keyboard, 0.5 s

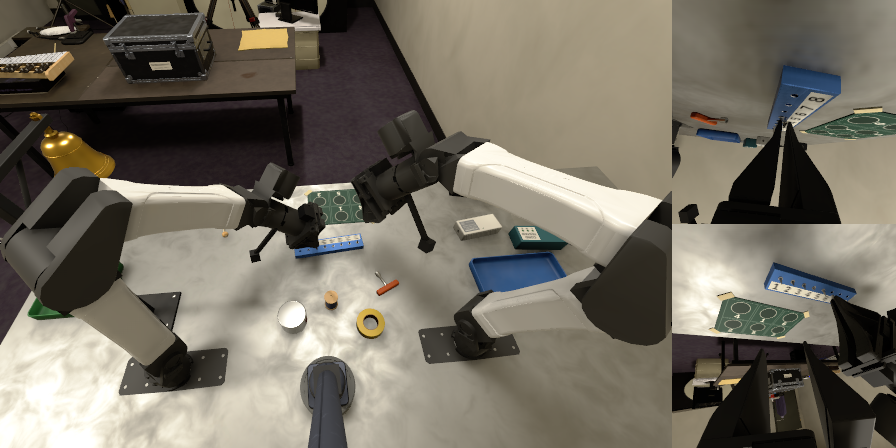R 83 498 405, -47 80 39, -69 -5 -72, 40. L -54 601 395, 68 71 16, -20 -4 98, 6. Camera 1437, 0 80 60, 100 0 0

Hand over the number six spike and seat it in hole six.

R> x1 L> d2 f5 s1 e2 x2
